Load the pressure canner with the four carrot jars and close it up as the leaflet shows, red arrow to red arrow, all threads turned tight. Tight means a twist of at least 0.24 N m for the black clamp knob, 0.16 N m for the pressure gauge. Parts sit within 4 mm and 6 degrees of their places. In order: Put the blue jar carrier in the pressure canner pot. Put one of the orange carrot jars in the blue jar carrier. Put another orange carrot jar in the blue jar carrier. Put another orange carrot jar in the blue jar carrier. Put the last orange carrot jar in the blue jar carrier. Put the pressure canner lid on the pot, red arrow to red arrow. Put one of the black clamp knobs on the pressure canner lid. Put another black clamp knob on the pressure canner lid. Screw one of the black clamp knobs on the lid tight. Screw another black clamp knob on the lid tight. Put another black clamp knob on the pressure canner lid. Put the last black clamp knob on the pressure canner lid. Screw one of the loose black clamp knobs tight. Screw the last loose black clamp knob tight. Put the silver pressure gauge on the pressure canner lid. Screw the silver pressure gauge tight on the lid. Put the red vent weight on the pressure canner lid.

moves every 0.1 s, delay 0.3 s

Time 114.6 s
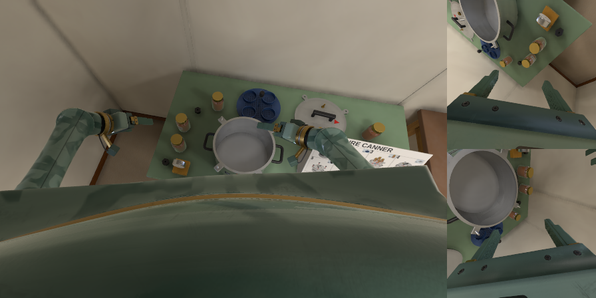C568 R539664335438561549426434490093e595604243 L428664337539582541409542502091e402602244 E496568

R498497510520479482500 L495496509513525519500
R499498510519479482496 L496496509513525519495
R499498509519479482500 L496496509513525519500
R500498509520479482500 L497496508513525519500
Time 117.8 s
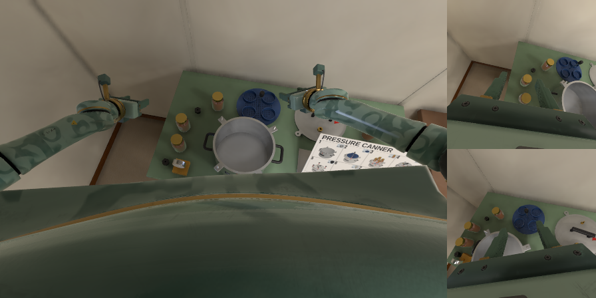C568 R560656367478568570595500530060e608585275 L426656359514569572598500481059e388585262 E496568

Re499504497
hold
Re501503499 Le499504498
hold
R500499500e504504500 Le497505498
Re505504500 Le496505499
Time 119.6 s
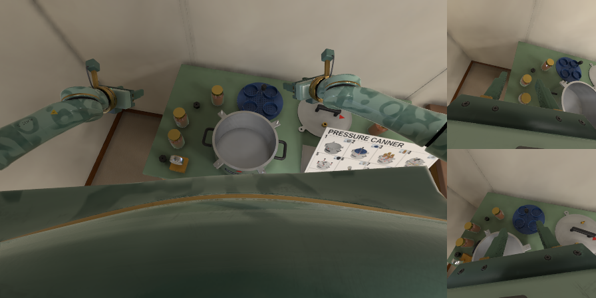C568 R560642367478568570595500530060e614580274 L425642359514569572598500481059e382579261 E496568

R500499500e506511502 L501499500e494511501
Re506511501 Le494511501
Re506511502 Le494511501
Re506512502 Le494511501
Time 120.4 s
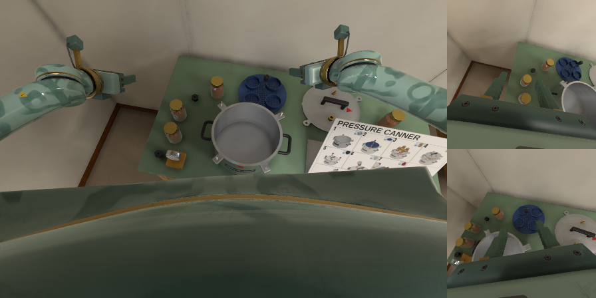C568 R560625366478568570595500530060e619572275 L425625358514568572598500481059e377571261 E496568

Re504512503 Le495512501
Re504512503 Le495511501
Re504513503 Le496512502
Re503513503 Le496513502
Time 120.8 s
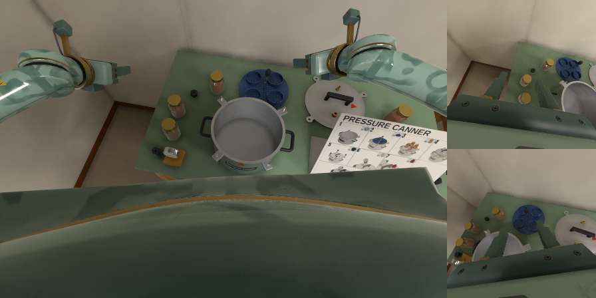C568 R560615366478568570595500530060e622568275 L426616358514568572598500481059e374567261 E496568

Re503512503 Le496512502
R500499501e503512503 Le496512502
Re503512504 L500499499e497513502
Re503513504 Le497513502
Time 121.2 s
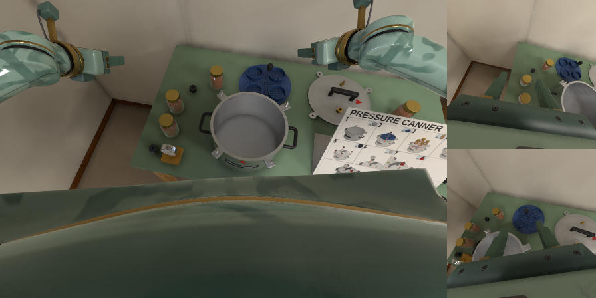C568 R560606365478568570595500530060e624564275 L426606357514568572598500481059e373563261 E496568

Re503513503 Le497513503
Re502513503 L500500500e497513503
Re502513504 Le498513503
Re502512504 Le498512504
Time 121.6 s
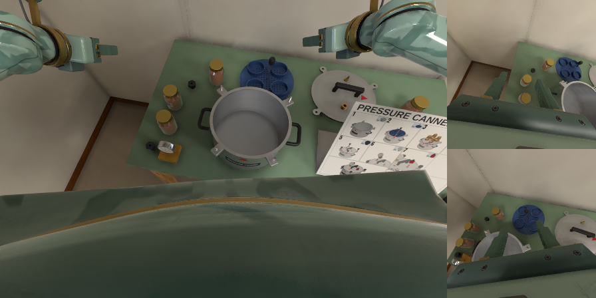C568 R560597364478568570595500530060e625560276 L426597356514568572598500481059e371560261 E496568

Re502512504 Le498512504
Re502513504 Le498512504
Re501513505 Le498513504
Re501513505 Le498513505
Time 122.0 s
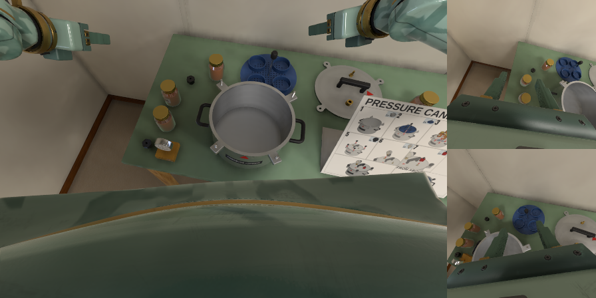C568 R560588363478568570595500530060e626557276 L426588355514568572598500481059e370556261 E496568

Re501513505 L500500500e498513505
Re501513505 Le498513505
Re501513506 Le499514505
Re501513506 Le499514506
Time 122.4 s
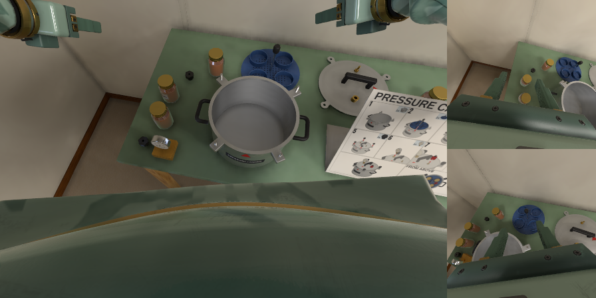C568 R560579361478568570595500530060e627554276 L426579353514568572598500481059e369553261 E496568

Re500513506 Le499513506
Re500512506 Le499511506
Re500510505 Le499510505
Re500509505 Le500509504
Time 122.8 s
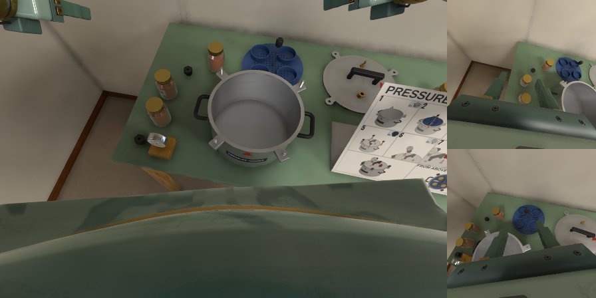C568 R561570359478568570595500530060e627550276 L426570351514568572598500481059e369550261 E496568

Re500508504 L501500499e500508504
R499501499e500508504 L501501499e500508504
Re500507504 L500501500e500507504
Re500506504 Le500506504
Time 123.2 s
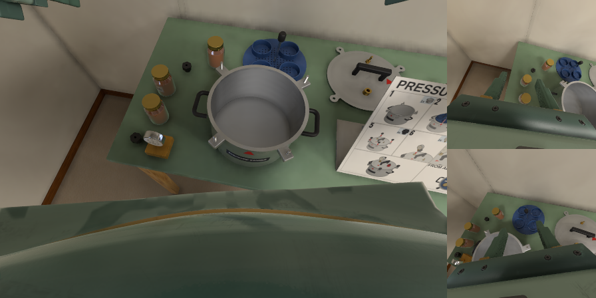C568 R561563357478568570595500530060e628548277 L426563349514568572598500481059e368547261 E496568

hold
R500500500e500505502 Le500505502
Re500505502 Le500505502
hold
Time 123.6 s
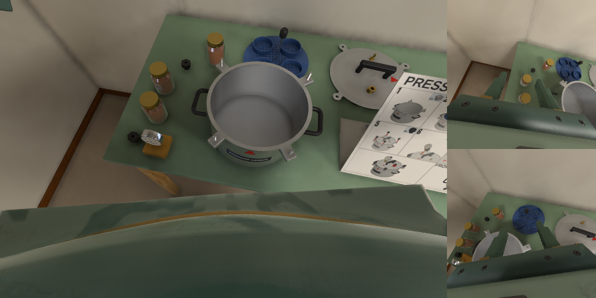C568 R561559355478568570595500530060e628546277 L426559347514568572598500481059e368545261 E496568

R500500500e500502501 L500500500e500502502
hold
hold
hold
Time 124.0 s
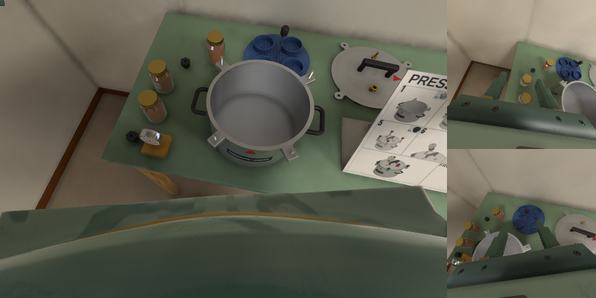C568 R561557354478568570595500530060e628545277 L426557347514568572598500481059e368545262 E496568

hold
E501496
E506480
E512460
E515450
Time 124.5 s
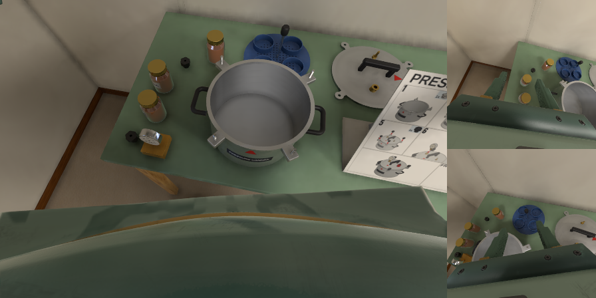C568 R561556354478568570595500530060e628545277 L426556346514568572598500481059e368544262 E496568

E512459
hold
hold
hold
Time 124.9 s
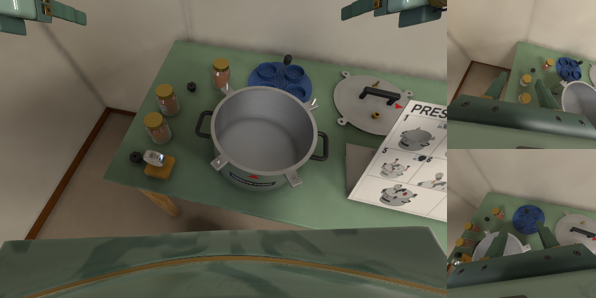C561 R565558350481568570596500526060e629547270 L430558347517568571597500477059e369546264 E499561

hold
hold
hold
hold
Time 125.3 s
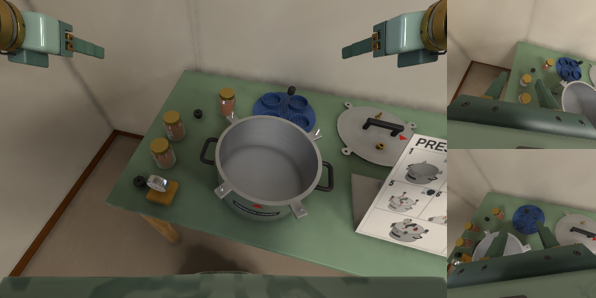C556 R568559347482568571597500524060e630549266 L433560347518568571597500475059e370548266 E500556

B502500494
B507499481
B512499465
B517498451
B520497440
B523497433
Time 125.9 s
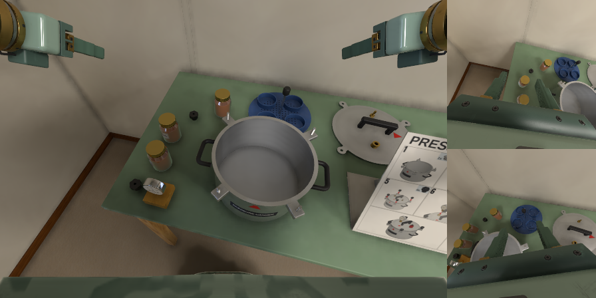C556 R568559347482568571597500524060e630549267 L433559348518568571597500475059e370548264 E500556

B524497429
B524497430
B522497436
B519498445
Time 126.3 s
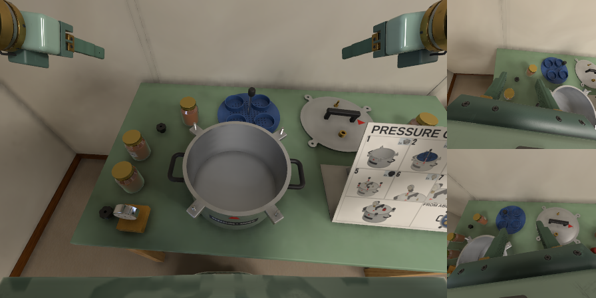C556 R568559347482568571597500524060e629549268 L433560347518568571597500475059e369548261 E500556

B514498458
B509499472
B504500487
hold
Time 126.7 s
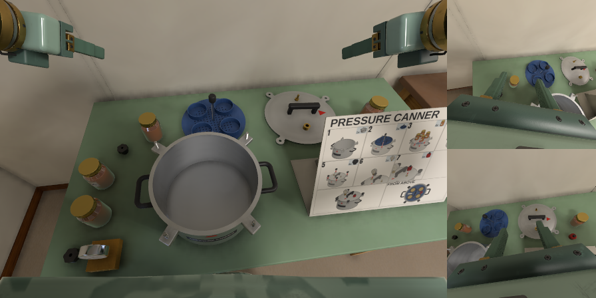C556 R568560347482568571597500524060e629549267 L433560347518569570597500475059e369548263 E500556

hold
hold
hold
L509509504500498500500
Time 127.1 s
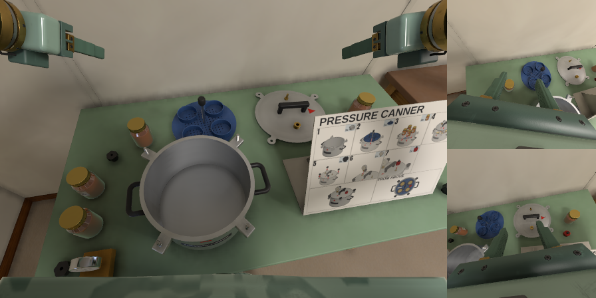C556 R568559347482568571597500524060e630549266 L433560347518568571597500475059e370548266 E500556

L517519509500495500503
L526529514500492500500
L531534517501491500500
L534536518501491500500
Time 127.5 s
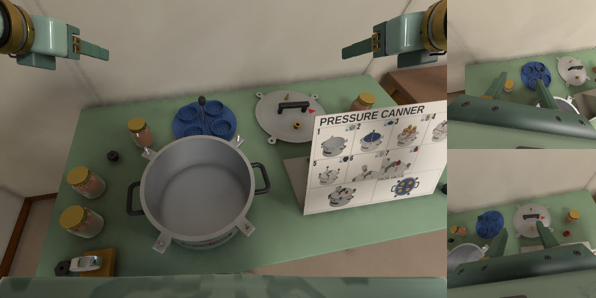C556 R568559347482568571597500524060e630549266 L436562349517568571597500477059e371549268 E500556

L534537518501490500500
L533536518501490500500
L533536517500490500504
L534538517500490500500
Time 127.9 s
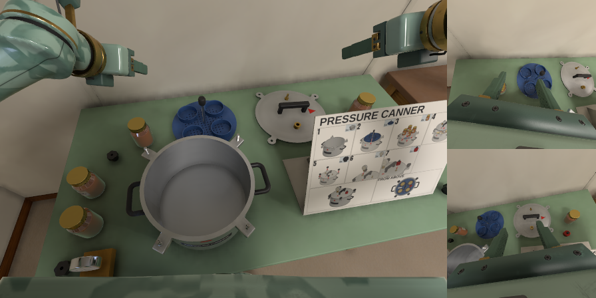C556 R568559347482568571597500524060e630549266 L449577356507568573600500490062e382559280 E500556

L534537518501490501505
L533536518501491501500
L533537517501491500500
L533537517501490500500
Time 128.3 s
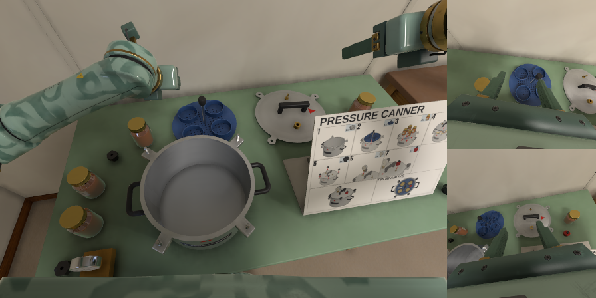C556 R568559347482568571597500524060e630549266 L463593364496568573600500505067e399569291 E500556

L532535516501491500500
L526528513501493500500
L518519509500495500503
L509510504
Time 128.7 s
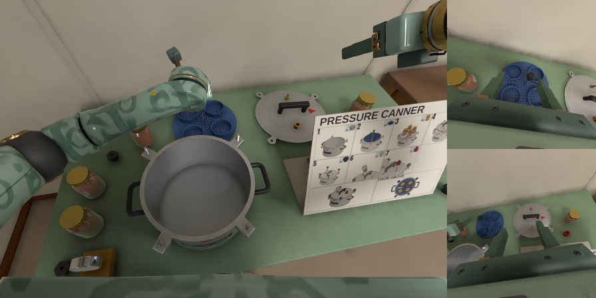C556 R568559347482568571597500524060e630549266 L478609372485567572598500520067e420577296 E500556

hold
hold
L499499500
hold
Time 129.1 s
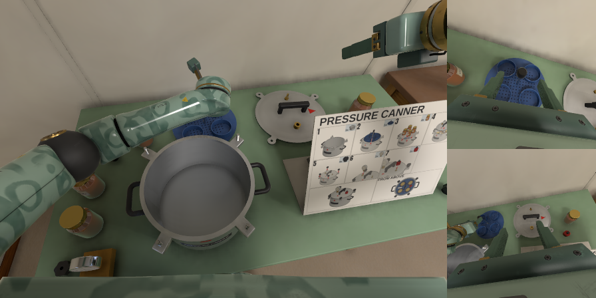C556 R568559347482568571597500524060e630549266 L484616375480567571597501526070e433579298 E500556

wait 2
L498509508
L496519517500500500489
L495525523
L495526524501500499479
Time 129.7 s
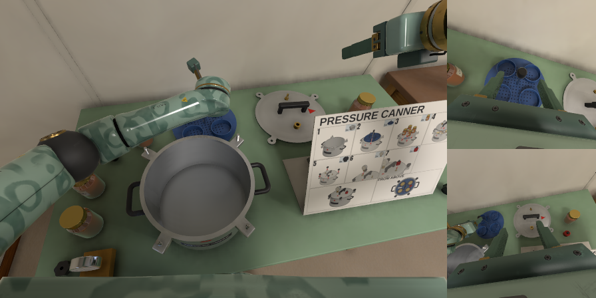C556 R568559347482568571597500524060e630549266 L484616375481567572597500526070e433579298 E500556

L495521520
L495514514
L497506508
L499502502500500500500
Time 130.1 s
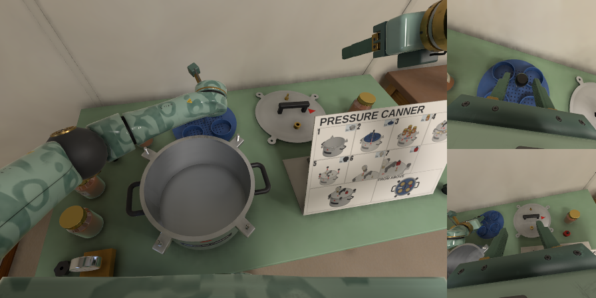C556 R568559347482568571597500524060e630549266 L482626384481567572597500526045e437577299 E500556

L500500500
L500500499500500500460
L500499499500500500460
L500499500500500500460
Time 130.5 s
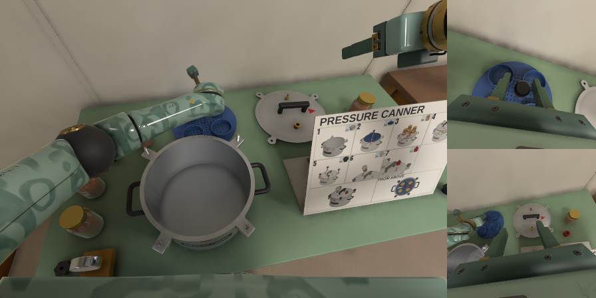C556 R568559347482568571597500524060e630549266 L481630388481567572597500526045e440577299 E500556

L500499500
hold
hold
L500500499500500500490
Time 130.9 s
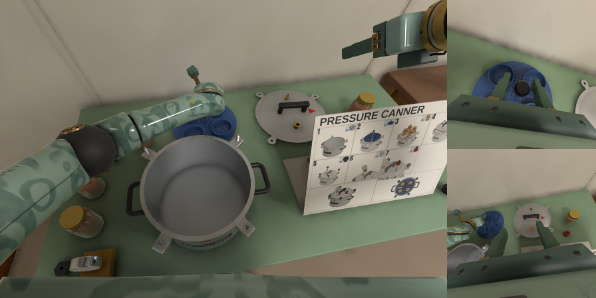C556 R568559347482568571597500524060e630549266 L481630388481567572597500526045e441577299 E500556

L500500500500500500490
L500500500500500500490
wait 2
L500487499500501500500
L500473498500502500500
L501458496500507500500
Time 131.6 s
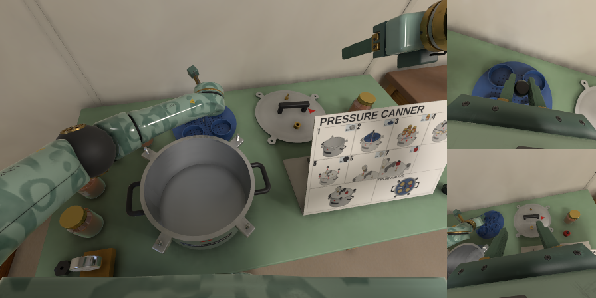C556 R568559347482568571597500524060e630549266 L481630388481567572597500526025e441577299 E500556

L503451492501513500500
L504447491501517500500
L504450490501518500500
L504450490501519500500e468477503
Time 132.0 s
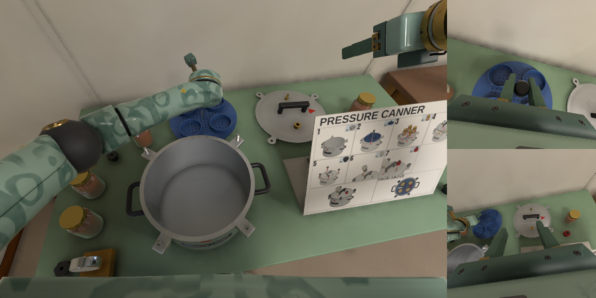C556 R568559347482568571597500524060e630549266 L482618386486568572598500518025e435575300 E500556

L504449489501519500500
L503452487500518500500
L504455484500518500500
L504458480501519500500
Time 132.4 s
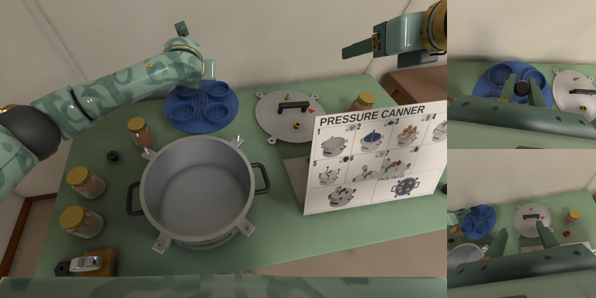C556 R568559347482568571597500524060e630549266 L483597382506567574600500491025e421567301 E500556

L504463476501519499500
L504468471501519499500
L504473467500518500500
L504477462500518500500
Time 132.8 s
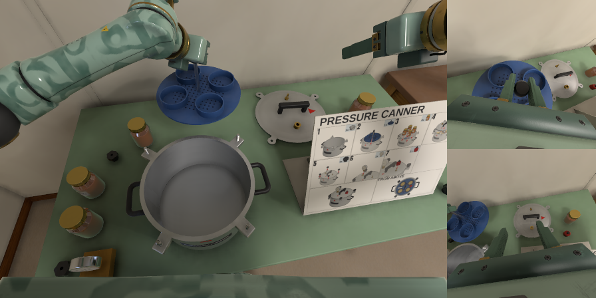C556 R568559347482568571597500524060e630549266 L485580374526567569593500464025e410558301 E500556

L504482458501518500500
L504487453501519500500
L504490449500519500500
L504492448500519500500
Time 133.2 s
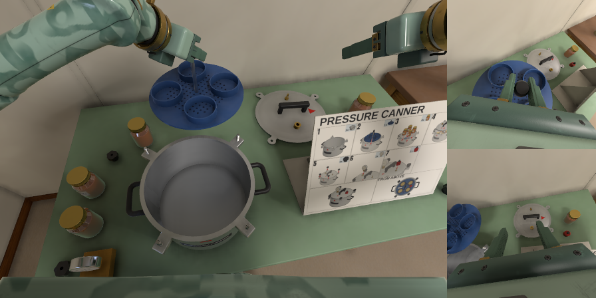C556 R568559347482568571597500524060e630549266 L486570360544567559581500441025e400553297 E500556

L504493448500519499500
L504494448500519499500
L503497450500519500500
L503506454500519500500
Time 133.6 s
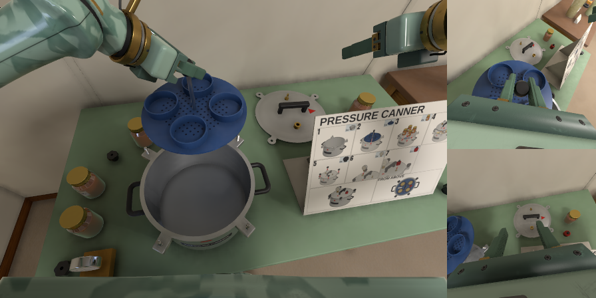C556 R568559347482568571597500524060e630549266 L488566339558567545561500421025e391551292 E500556

L503515457500519500500
L502525461500518500500
L501531466500517500500
L501530477500512500500
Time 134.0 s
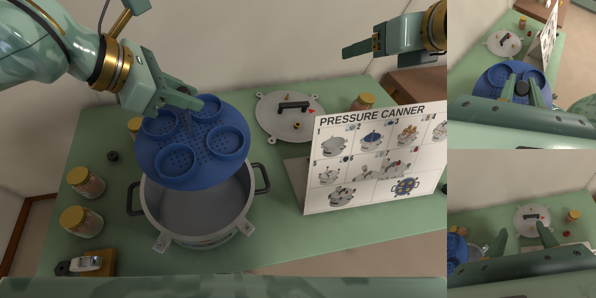C556 R568559347482568571597500524060e630549266 L489568318569567527537500407025e385552286 E500556

L500524488500507500500
L500513495
L499504498
hold
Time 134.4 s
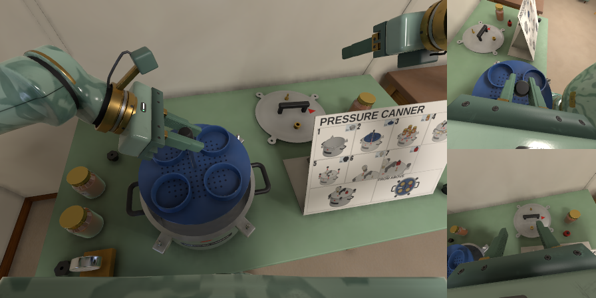C556 R568559347482568571597500524060e630549266 L490580306573567513517501401025e382559280 E500556

hold
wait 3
L502511501499500501500
L503524502497501502500
L502537502
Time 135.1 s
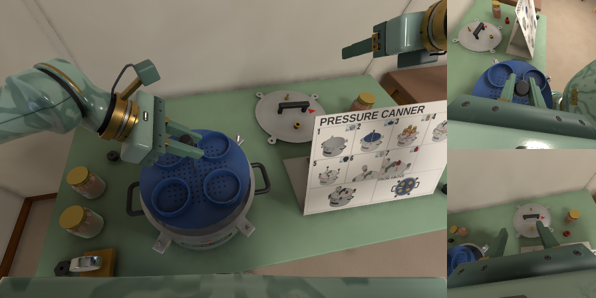C556 R568559347482568571597500524060e630549266 L489583306573567512515500401025e381561278 E500556

L501543500
L502534498500500501500e498489504
L500521499e494457517
L496515501e496453518
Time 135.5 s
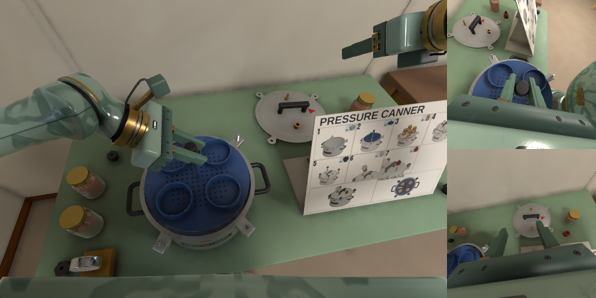C556 R568559347482568571597500524060e630549266 L490592307572568509514498401025e383566277 E500556

L496514501e500470512
L497513500e502484508
L499513499e503492506
L499519499e505498506
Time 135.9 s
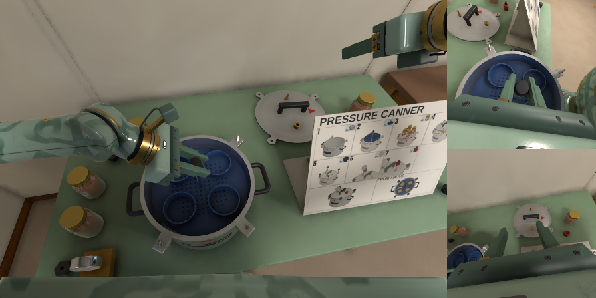C556 R568560347482568571597500524060e630549266 L491604306572568509514498401025e382556281 E500556

L500532500e507503507
L499539499e510508507
L499533499e509509506
L499523499e506508504
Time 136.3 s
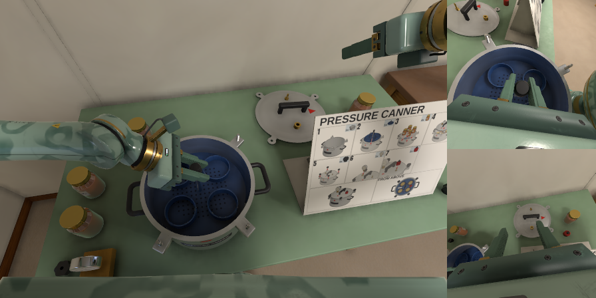C556 R568559347482568571597500524060e630549266 L490612306572569509514498401025e383552284 E500556

L499515499e504506502
L499509499e503503501
L499504499e502501501
Le501500501
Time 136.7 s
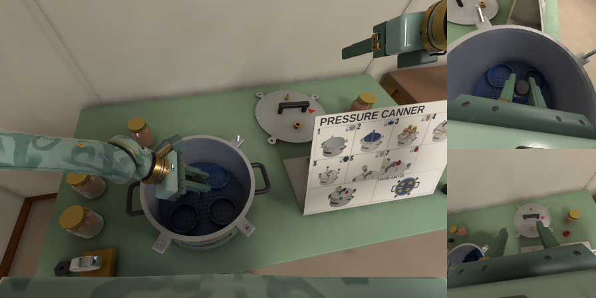C556 R568559347482568571597500524060e630549266 L490626306572569509514498401025e387556286 E500556

hold
hold
hold
hold
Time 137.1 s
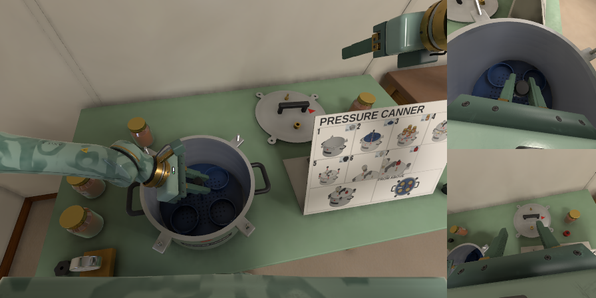C556 R568559347482568571597500524060e630549266 L490628307572569510514500401025e387558286 E500556

hold
L501500498499499500500e502498502
hold
L501499498
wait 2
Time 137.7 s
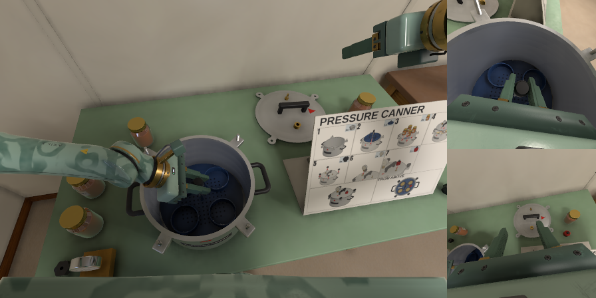C556 R568559347482568571597500524060e630549266 L490629306572569510515500401025e387558286 E500556

L501500499499500500519
hold
hold
hold
L499498499
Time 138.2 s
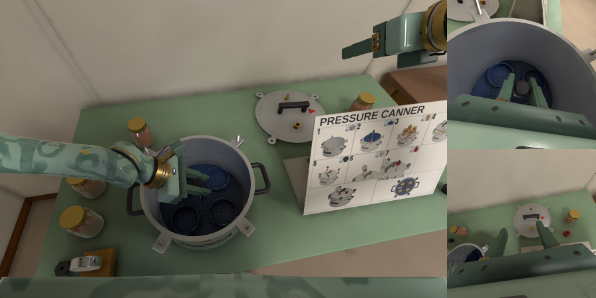C556 R568559347482568571597500524060e630549266 L491629306572569510515499401044e388558287 E500556

L493490498e496483502
L486480497499500500500e492466503
L478470497498499501500e490449501
L473465498496497502505
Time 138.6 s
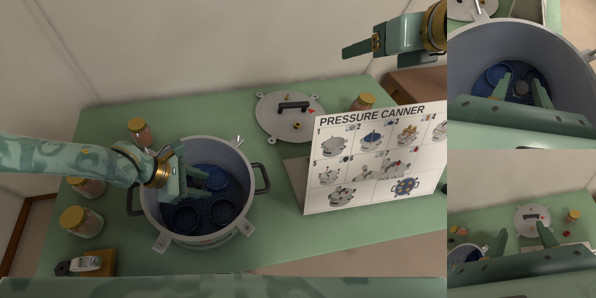C556 R568559347482568571597500524060e630549266 L490628306572569510515499401044e388557287 E500556

L473465500493494505500
L475470501491492507508e504438498
L477479502491491508500
L485489502494494505500
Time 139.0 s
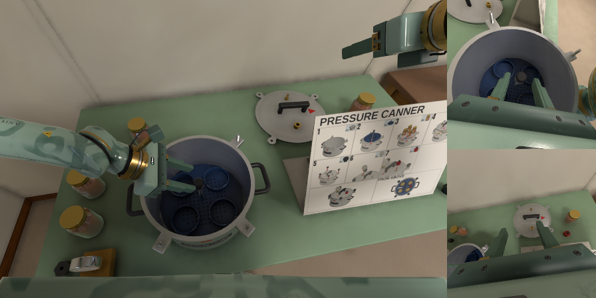C556 R568559347482568571597500524060e630549266 L480615305570571509518495402050e384538286 E500556

hold
L499500500500500501500
hold
L500500499500500500500
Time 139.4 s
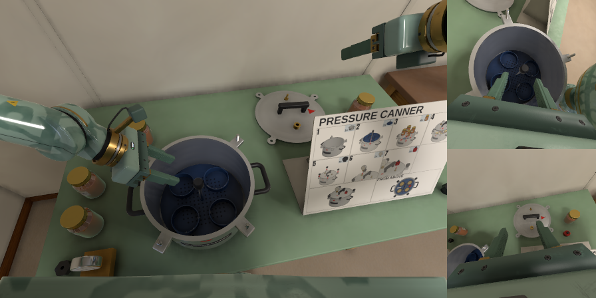C556 R568560347482568571597500524060e630549266 L472608306563577509529487405054e384519284 E500556

hold
hold
L498495503498498502503e499499497
L498490506497496503500e483521488
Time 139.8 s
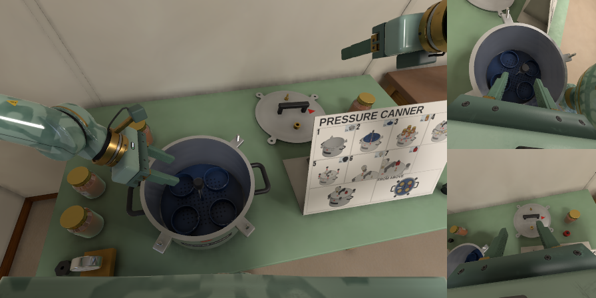C556 R568560347482568571597500524060e630549266 L472608306562578509529487405054e385519284 E500556

L494487508496496503500e475534480
L486486513495493504505e483521484
L480483524491488508500e495504494
L476485533488484511505e502499502
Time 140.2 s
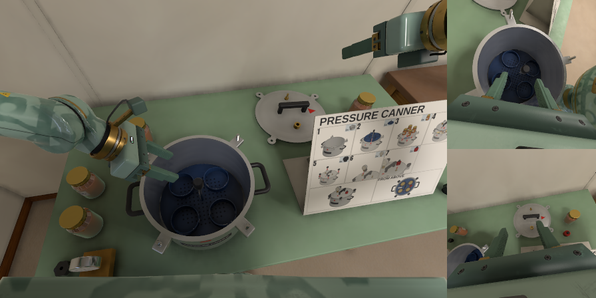C556 R568559347482568571597500524060e630549266 L471605308560580509533485407057e382521282 E500556

L473495538488482512500e507503509
L470506541489482512504e509507513
L469515541491482512500
L470520539493483512504
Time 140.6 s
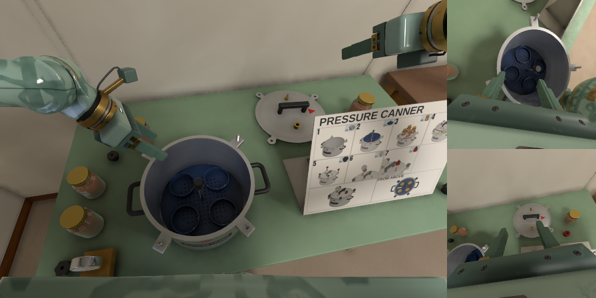C556 R568560347482568571597500524060e630549266 L462599319548588507552478417067e377527278 E500556

L471523539493484512500
L471523539494484512504
L470523539495483513500
L470522539496483513504
